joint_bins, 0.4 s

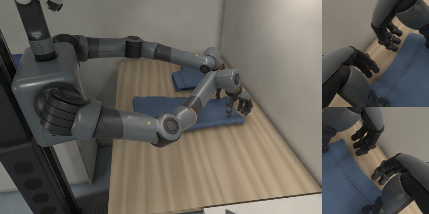R joints 59 15 -41 59 33 -68 29, 742 -39 44, -8 -2 -100, 97 22 -8, 55, tips 17 11 124, 27 83 125, 6 83 125, -16 83 121. L joints 74 30 -71 56 73 -51 17, 758 69 48, -7 4 -100, -89 45 8, 55, tips 17 -11 124, 27 -82 125, 6 -82 124, -16 -82 121. Torso joints 570. Base. Camera 184 -772 705, 23 78 -58, 95 -31 -4

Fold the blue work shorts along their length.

128 124 126 118 127 139 127 146 128 128 128 128 128 128 128 128 128 128 128 128 123 124 127 122 125 135 126 146 128 128 128 128 128 128 128 128 128 128 128 128 128 128 128 128
